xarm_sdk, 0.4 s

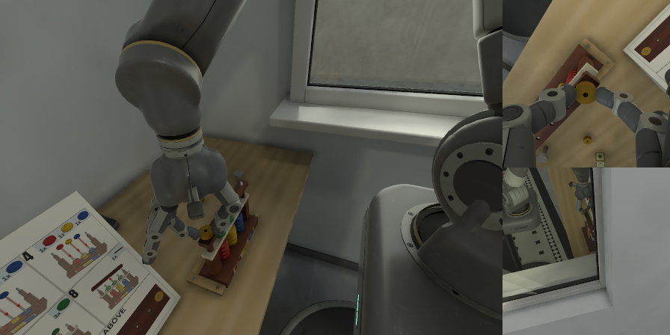R 425 23 175, 0 0 -100, 77 64 0, 21, tips 0 -24 176, 30 99 175, 0 20 178, -30 99 175. Base. Camera 216 230 511, 36 -72 -59, -91 -42 -5
arm.set_servo_cartesian([425.1, 23.3, 175.3, -179.8, 0.2, 129.6])
arm.set_gripper_position(118)
arm.move_thumb(0.0, -24.1, 175.6)
arm.move_index(30.3, 98.8, 175.2)
arm.move_middle(0.0, 20.3, 177.7)
arm.move_ring(-30.3, 99.0, 175.1)
base.move(0.0, 0.0, 0.0)

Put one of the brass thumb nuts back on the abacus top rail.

arm.set_servo_cartesian([424.5, 23.2, 175.1, -179.9, 0.0, 77.8])
arm.set_gripper_position(35)
arm.move_thumb(0.0, -17.0, 173.1)
arm.move_index(30.3, 98.7, 175.3)
arm.move_middle(0.0, 8.8, 173.6)
arm.move_ring(-30.3, 98.8, 175.2)
base.move(-0.1, 0.0, 0.0)
